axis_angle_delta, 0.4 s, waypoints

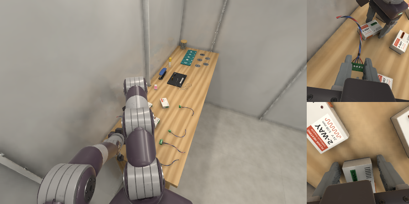R 329 -605 12, 0 -1 -100, -90 44 -1, 74. L 311 -407 112, 29 -69 -67, -92 -39 0, 25. Camera -24 -78 805, 30 -63 -72, -91 -42 0

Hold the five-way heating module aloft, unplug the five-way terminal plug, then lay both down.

right position: 0.0 0.0 1.2; rotation: -0.10 0.97 -0.21 0.4
left position: 0.5 -0.9 -1.2; gripper: 0.0
